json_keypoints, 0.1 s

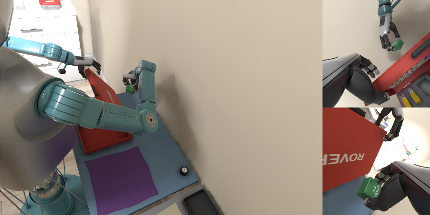R 521 -222 217, 18 -8 -98, 29 96 -2, 42, tips 15 18 124, 21 75 125, 4 77 125. L 474 -10 246, 23 -21 -95, -71 64 -31, 50, tips 15 -14 125, 21 -79 125, 4 -80 125. Base. Camera -271 -560 986, 68 13 -72, 34 -93 16
{"right": {"points": [499.6, -213.0, 335.0, 512.3, -252.4, 218.1, 530.3, -192.6, 216.6], "thumb": [15.2, 18.5, 124.3], "index": [20.6, 74.6, 125.3], "middle": [3.8, 77.2, 125.3]}, "left": {"points": [446.2, 14.8, 360.1, 449.2, 12.5, 235.1, 498.8, -32.2, 256.9], "thumb": [15.3, -14.1, 124.8], "index": [21.1, -79.1, 125.4], "middle": [4.1, -79.5, 125.2]}, "base": [0.0, 0.0, 0.000]}

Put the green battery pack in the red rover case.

{"right": {"points": [492.6, -208.9, 364.6, 506.8, -241.3, 247.5, 521.1, -196.3, 246.3], "thumb": [15.2, 30.2, 122.2], "index": [20.3, 67.5, 124.3], "middle": [4.0, 72.3, 124.2]}, "left": {"points": [446.6, 14.4, 360.6, 450.1, 11.6, 235.9, 498.6, -32.0, 257.1], "thumb": [15.3, -15.5, 124.9], "index": [21.0, -78.7, 125.5], "middle": [4.2, -79.3, 125.1]}, "base": [0.1, 0.1, 0.000]}
